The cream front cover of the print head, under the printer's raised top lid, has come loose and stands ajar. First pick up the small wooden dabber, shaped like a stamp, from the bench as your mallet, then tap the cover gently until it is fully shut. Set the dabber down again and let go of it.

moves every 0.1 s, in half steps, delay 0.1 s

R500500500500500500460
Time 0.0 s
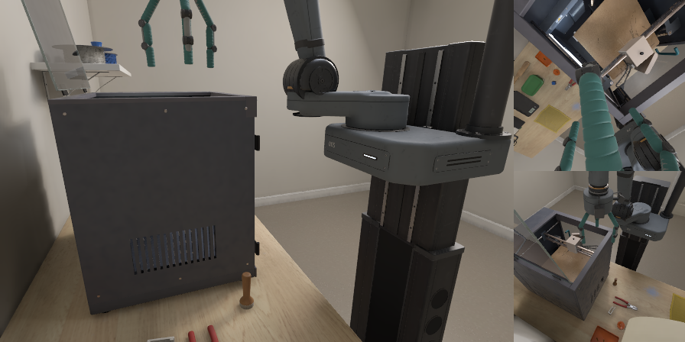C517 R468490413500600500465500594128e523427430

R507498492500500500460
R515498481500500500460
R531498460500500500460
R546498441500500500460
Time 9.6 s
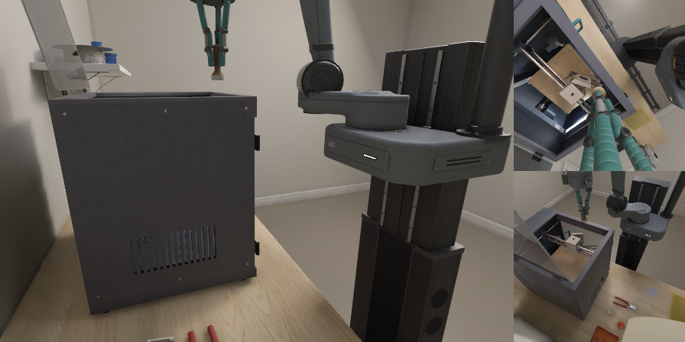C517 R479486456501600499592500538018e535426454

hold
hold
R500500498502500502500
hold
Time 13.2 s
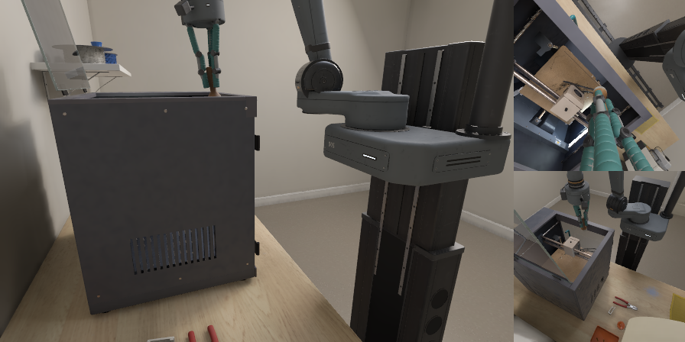C517 R477493451504600502593496535017e533426452

R524446441498478506500
R528470414500468502500
R533482398500464498500
R537484396500464498500
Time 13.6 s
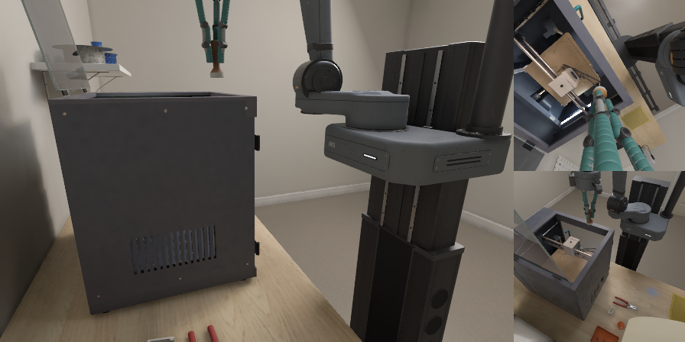C517 R483483436499600500585500553017e538425447

R537486400498464498500
R536492406498462498500
R532504410498462498500
R530516414498464500500e491500483
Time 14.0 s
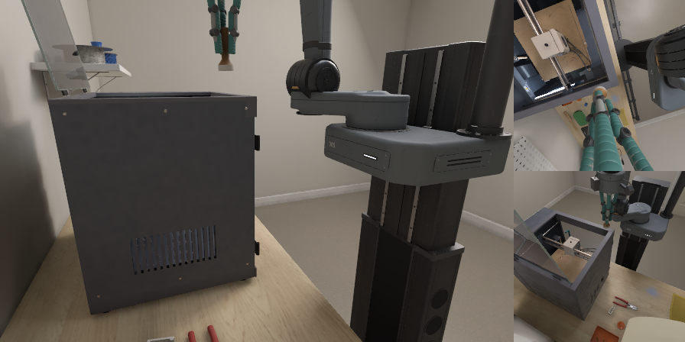C517 R490481415500600501567500574017e538425441

R529530420498464500500
R529542430498462500500
R524562439498462500500
R519580449498464500500
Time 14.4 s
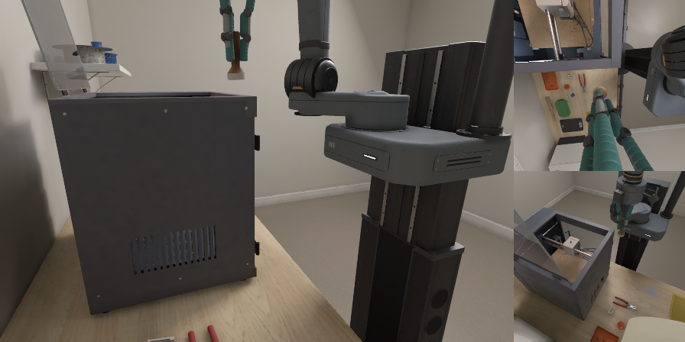C517 R496489398500600501543499590017e537425438

R514592465496468498500
R509602479496470500500
R507606490496474500500
R504608496498476500500
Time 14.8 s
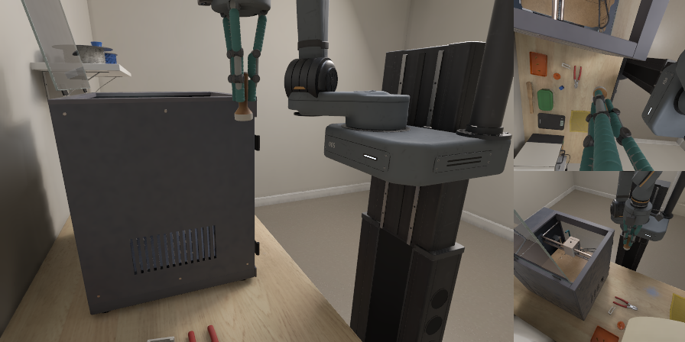C517 R499510391500600501520499598017e535426435

R502610500498478500500
R502610502498478502500
R502610502498478502500
R502610502498478500500
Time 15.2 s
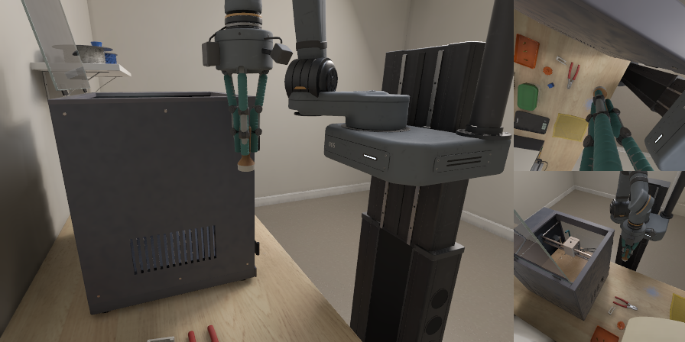C517 R500534391500600501502499600017e528427427

R500610502498478500500
R500608502498478502500e454540443
R502608502498478502500e454550441
R502610502498478502500e452558435
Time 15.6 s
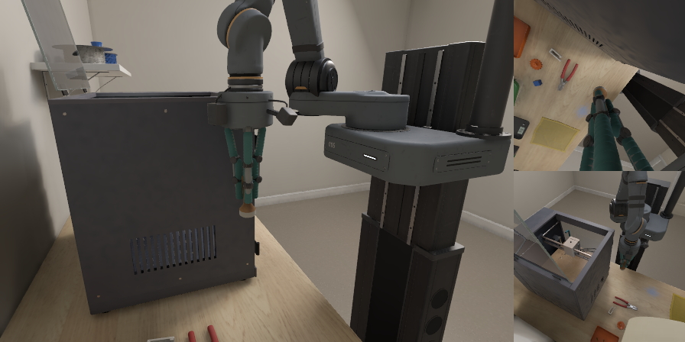C517 R501558390500600501484499599017e518436413

R500608502498476502500e454572439
R500606504498474500500
R499604510498480500500
R497606514e455592449
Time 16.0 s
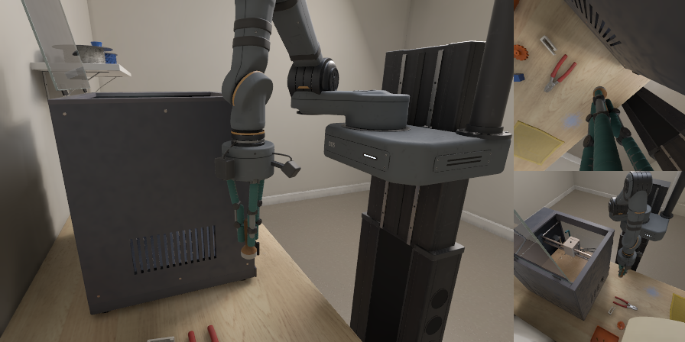C517 R501581391501600500466500594017e508453400

R497606516500500502500
R497602516
R495584516
R497562514
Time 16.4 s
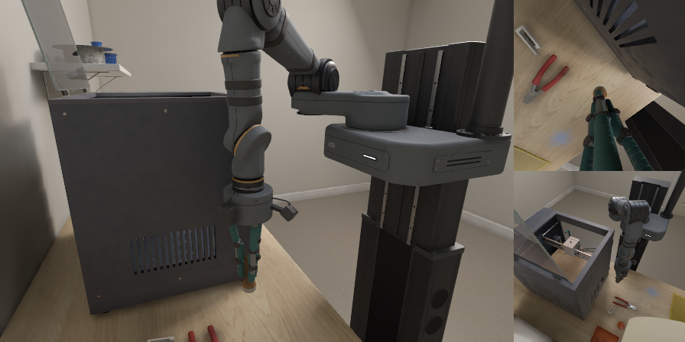C517 R501604394500600501465499594017e500473392

R497544508
R498532502
R500518500
hold
